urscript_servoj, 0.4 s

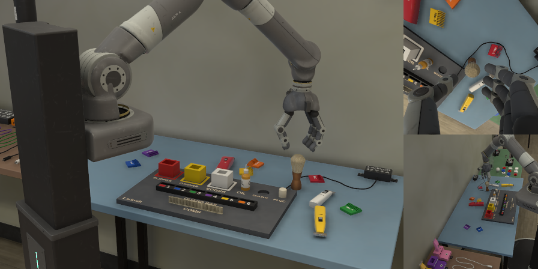R joints 6 49 -12 84 -4 57 -6, 672 -150 165, -1 -1 -100, 87 -49 -1, 56, tips 0 -40 176, 30 38 178, 0 39 178, -30 39 178. Torso joints 865. Base. Camera -549 -1114 732, 61 72 -33, 77 -64 0
servoj([0.1010, 0.8522, -0.2017, 1.4711, -0.0700, 0.9871, -0.1126])
rq_move(162)
set_thumb([0.000, -0.040, 0.176])
set_index([0.030, 0.038, 0.178])
set_middle([0.000, 0.039, 0.178])
set_ring([-0.030, 0.039, 0.178])
set_torso([0.865])
set_base([0.000, 0.000, 0.0000])

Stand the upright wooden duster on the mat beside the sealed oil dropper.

servoj([0.1122, 0.8795, -0.1901, 1.4600, -0.0571, 0.9568, -0.1229])
rq_move(161)
set_thumb([0.000, -0.041, 0.176])
set_base([0.000, 0.000, 0.0004])
